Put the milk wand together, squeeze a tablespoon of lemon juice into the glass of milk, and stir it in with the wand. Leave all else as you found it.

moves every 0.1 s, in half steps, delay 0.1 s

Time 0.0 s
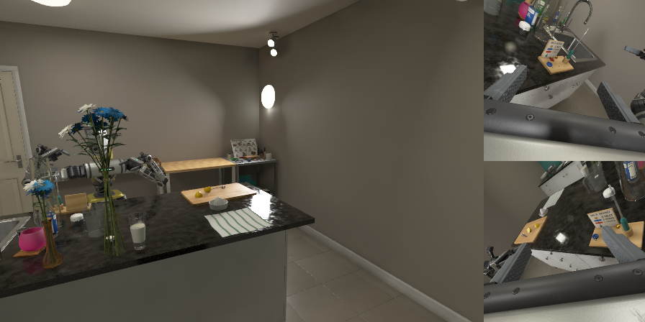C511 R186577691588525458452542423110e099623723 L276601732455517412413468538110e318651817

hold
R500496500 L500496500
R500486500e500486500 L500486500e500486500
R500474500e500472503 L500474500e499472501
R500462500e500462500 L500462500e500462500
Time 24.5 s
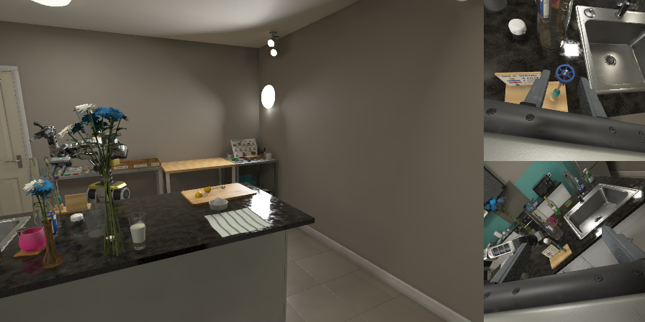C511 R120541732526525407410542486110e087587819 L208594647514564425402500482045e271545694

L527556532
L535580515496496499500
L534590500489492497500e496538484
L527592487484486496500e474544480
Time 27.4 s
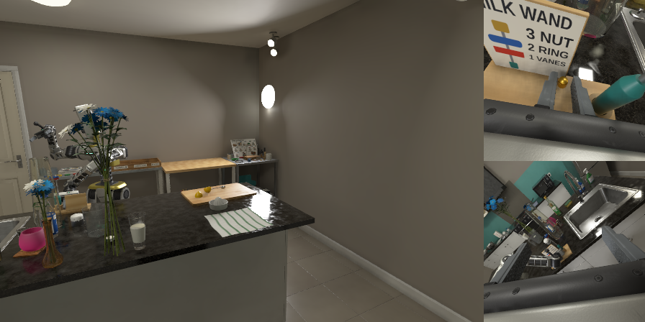C511 R120541732526525407410542486110e087587818 L223647637538547420410500457023e260578686

hold
hold
hold
R501504476499494501460 L500500500500500500487
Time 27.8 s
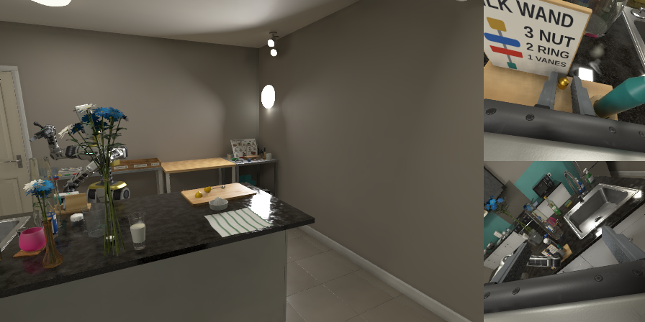C511 R120541732526525407410542486110e087587818 L224647636538547420409500457023e260578687

R501508448496488504460
R504514422494482509460
R508522407493478510470 L500500500
R515532402493478507500 L499490501
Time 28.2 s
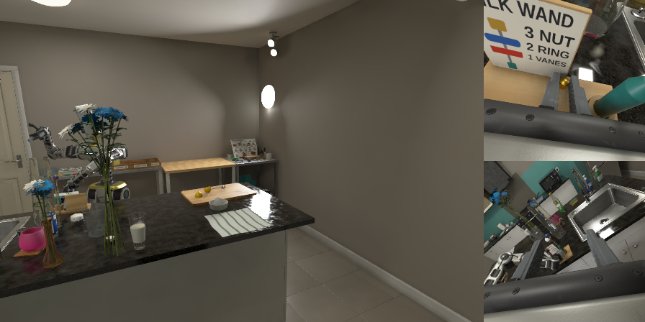C511 R121543719535523409411537475053e085585815 L224647636538547420410500457016e260578687

R522540407494482506500 L497474506500500500504
R526546411494486506500 L496454513
R528550412494486506500 L492438520e504460501
R534554418494486506500 L489422526e504446504
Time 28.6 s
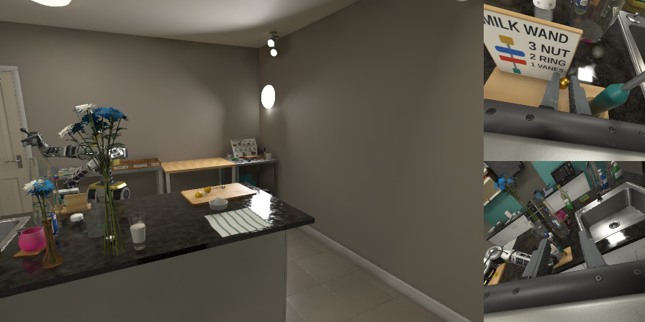C511 R127553698546521414413532462045e079579805 L223640638537547420409500458016e261574687

R539558426494486506500 L485414533
R549564436494486506500 L483412534
R556566440496486507500 L483410534
R561568445497486506500 L483410534e496444513
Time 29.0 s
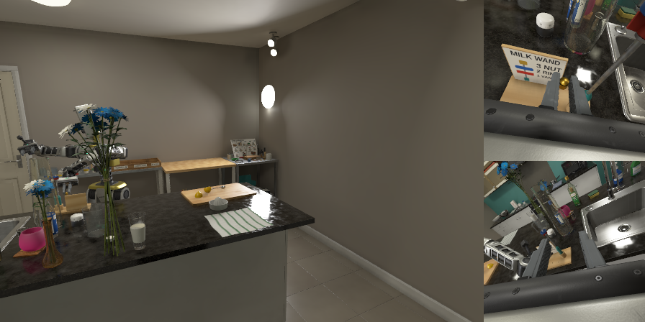C511 R136566683555520419417526451045e076575791 L219621645537547420409500458016e262563688

R561570447496486504500 L482410530500500500500e490424521
R565570457494486506500 L476410521500510500500e497426525
R571570466494486506500 L470410513500522500500e517440525
R576568474496484507500e508506426 L467412504500530500500e528450525
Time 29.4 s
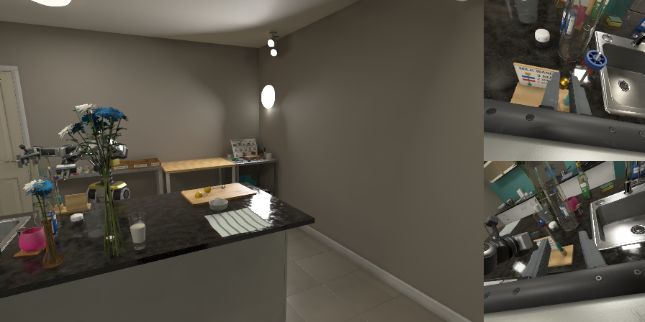C511 R151581672562520424422521441045e075575774 L214601651533547418407500463016e262548692

R579568480496482507500e512512428 L467420499500530500500
R579568480493482507500e519522421 L476448490500522500500
R579572480494480509500e525532421 L487480485500512500500
R576570474494478509500e532522419 L497500483
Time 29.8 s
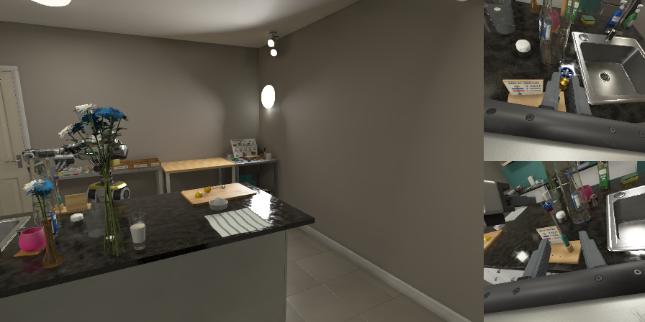C511 R171599667573521435432513428045e079581753 L208587650516547413402500481016e268540697

R576566469492478509500e541490411 L501508487500502500500e500498497
R571566460492480509500e552462402 Le501508499
R562566452493480510500e566454399
R556564446494480509500e579460403
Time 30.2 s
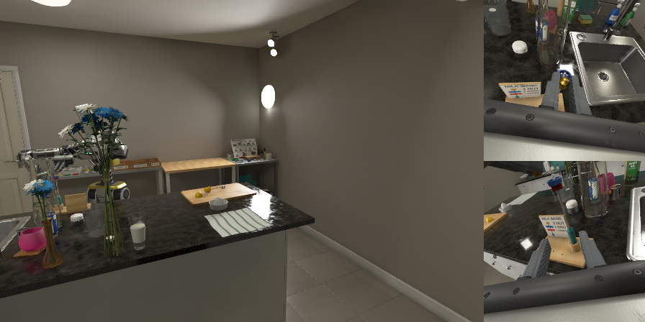C511 R187613658581522446444505417045e091575732 L208588648516547413402500482016e268540696

R552562445494482509500e582484415
R548560452497488506500e573510435
R542558466500494503500e556530454
R530546479
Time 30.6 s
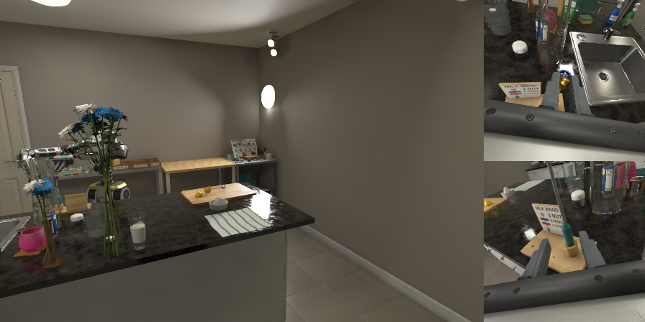C511 R196626649585524454452500412045e104573719 L208588648516547413402500482016e268540696

R518526487
R508514494
hold
hold
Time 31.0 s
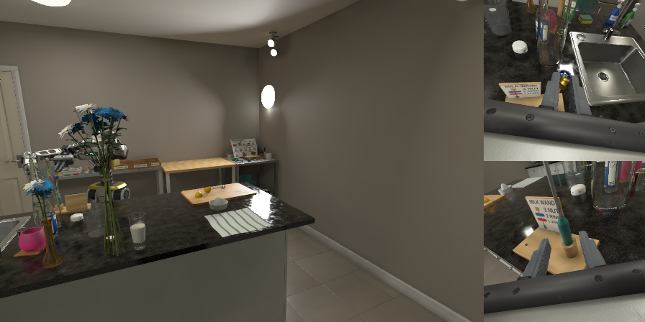C511 R200631646585524454453500412045e110579715 L208588648516547413402500482016e269541697

R499500501
L500500497
L500502489
L501504482
L503504477
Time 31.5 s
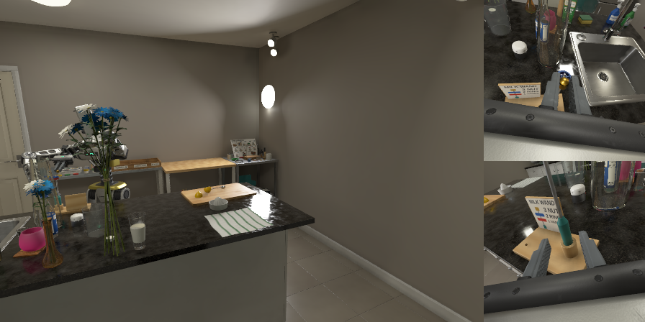C511 R200630646585524454452500412045e110579715 L208588647516547413402500482016e269541696

L503502477
L501502479
L501502479
L500502486
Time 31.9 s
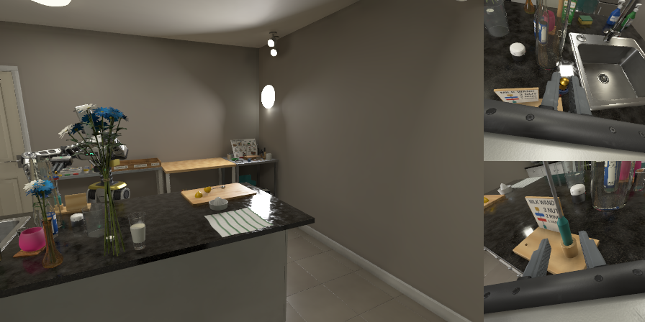C511 R200631646585524454452500412045e110579715 L209588642516547413402500482016e269542696

L500504494
L500506500
L500506503
L500506500
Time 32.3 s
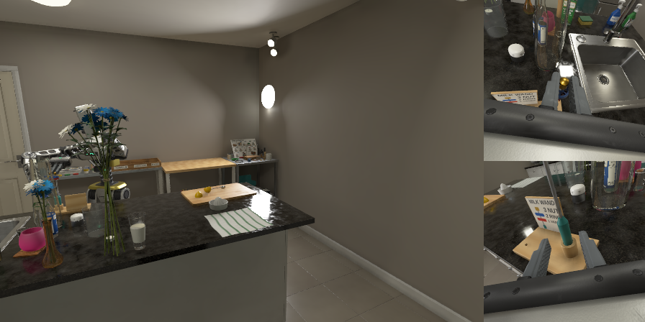C511 R200631646585524454452500412045e110579715 L209589640516547413402500482016e269543695

L500506500e496496499
L500508500
L500506500
L500506500
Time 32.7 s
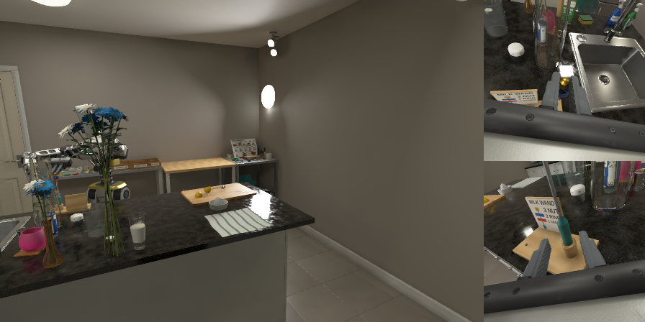C511 R200630646585524454452500412045e110578715 L209591640516547413402500482016e269543695

hold
L500502500500500500500
hold
R501502499 L500502500500500500512
R508504494
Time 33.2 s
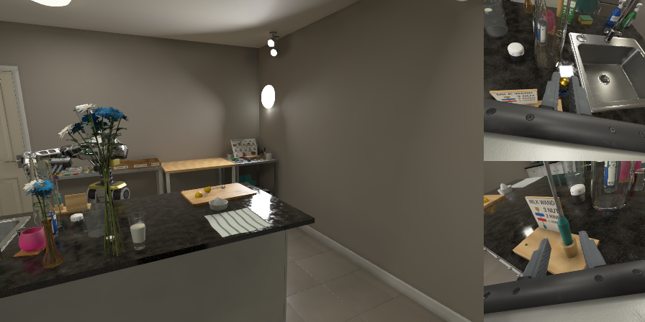C511 R200631646585524454452500412045e110579715 L209591641516547413402500482018e269543695

R518508490 L500502500501500501500
R527514487 L500500500508500503500
R531518483 L501498499517500503500
R532516481 L501498499525500503500
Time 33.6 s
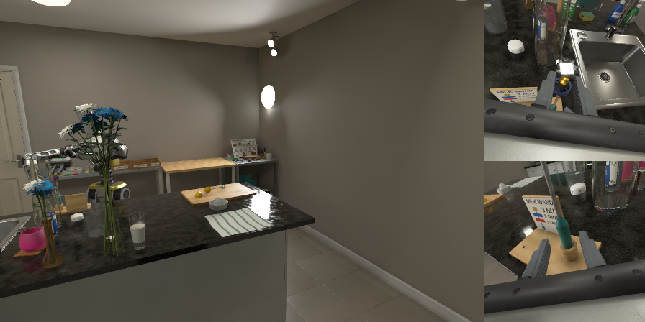C511 R204633644585524454452500412045e114580713 L209591641515551415402500482028e269544695

R531514483 L500500500531500506500
R525510486 L499500501534500505500
R518506490 L499500501535500507500
R513504493 L499500501535500507500
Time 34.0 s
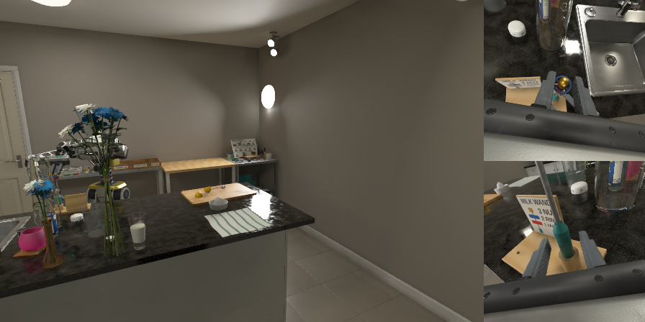C511 R211636641585524454453500412045e121584710 L209591641513570430402500482028e271544695

R508502494 L500500500534500505500
L499502501534500505500
R501500499 L499502501535502507500
L499502501534502505500
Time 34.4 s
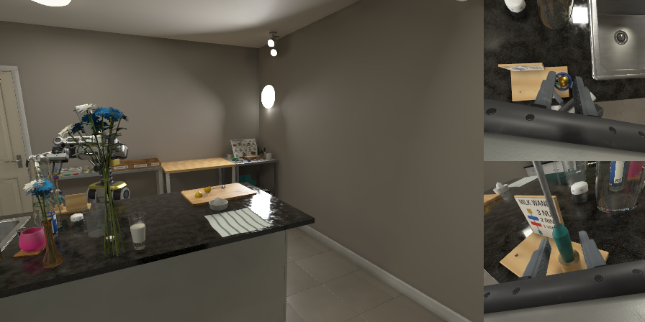C511 R212636640585524454452500412045e123584709 L209591641509587451402500482028e271546694

R500500500 L500504503534500505500
L500504503534498505500
L499504501534500505500
L500504500534500505500
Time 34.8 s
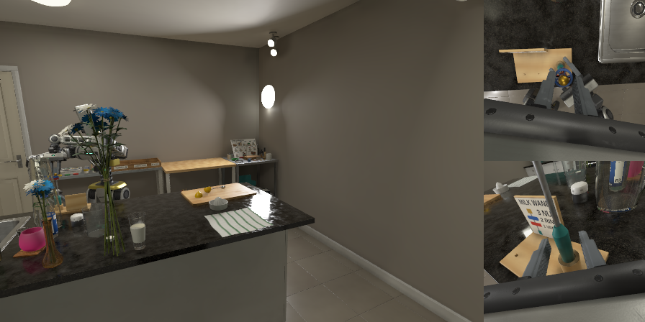C511 R212636640585524454452500412045e123584709 L209592641504597475402500482028e268549692

L501504501534500505500
L500504503525500506500
L499502501517500503500
R500500500
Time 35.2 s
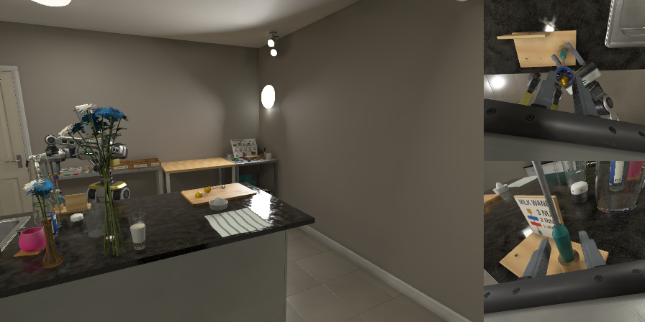C511 R212636640585524454452500412045e123584709 L209593642500600497402500482028e262552691

L500500500503500500500
hold
hold
R500500500500500500460 L500500500499500501473
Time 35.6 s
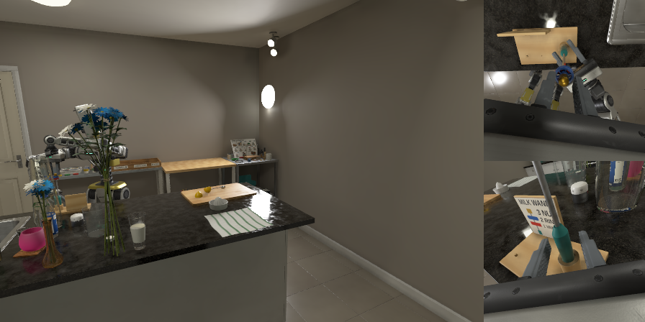C511 R212636640585524454452500412045e123584709 L209593642500600500402500482028e260553690

R500500500500500500460
R500500500500500500460
R500500500500500500481
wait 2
L500500500500506500500
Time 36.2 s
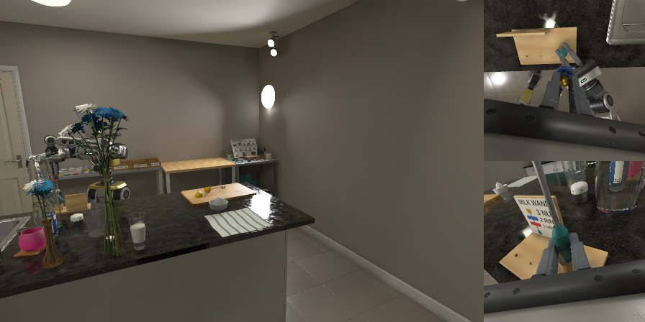C511 R212636640585524454452500412019e123584709 L209593642499600500402499482015e260553690

L500500500499544499500
L500500500499584499500
L500500500500602500500
L500500500500604500500
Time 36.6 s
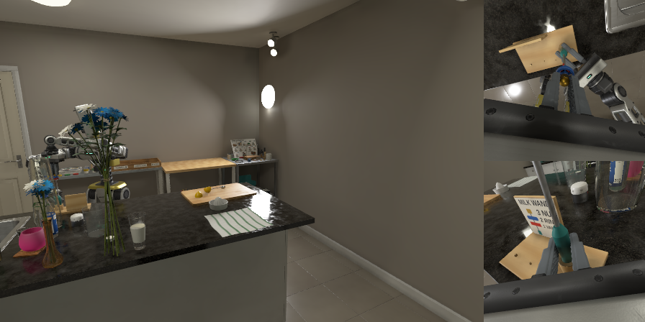C511 R212636640585524454452500412019e123584709 L209593642500600500401500515015e260553690

L500500500500606500500
L500500500500606500500
L500500500500606500500
L500500500500606500500
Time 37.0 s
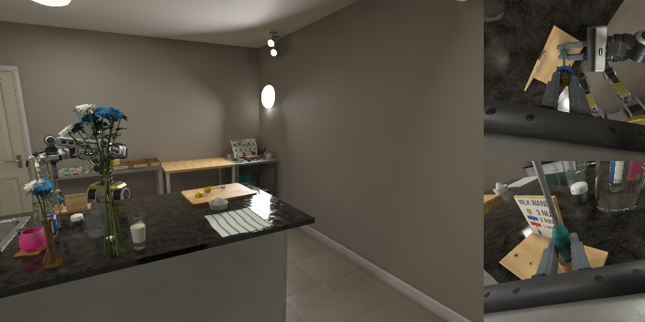C511 R212636640585524454452500412019e123584709 L209593642500600500442500581015e260555690

L500500500499606501500
L499500499499604501500e501496501
L499500499500604500500
L500500500500606500500
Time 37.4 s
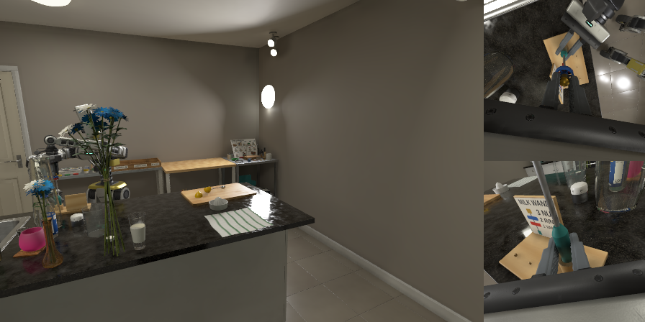C511 R212636640585524454452500412019e123584709 L209593642500600500518500598015e260555690

L500500500499606501500
L500500500499606501500
L500500500500606500500
L500500500500606500500
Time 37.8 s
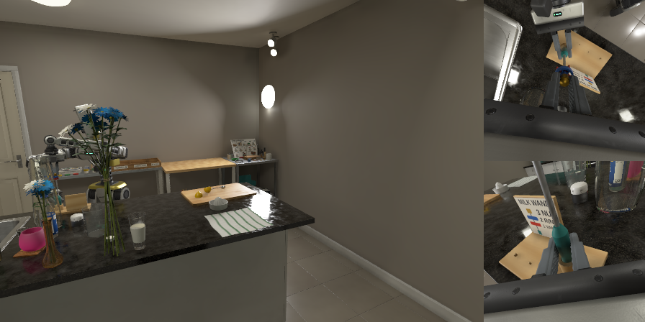C511 R212636640585524454452500412019e123584709 L209593642500600500583500556015e260556689

L500500500499606501500
L500500500499604501500
L500500500500604500500
L500500500500598500500
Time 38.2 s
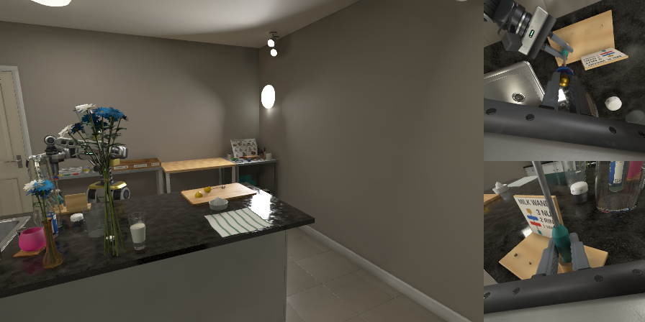C511 R212636640585524454452500412019e123584709 L209593642500600500595500470015e260557689

L500500500500562500500
L500498500500522500500
hold
hold
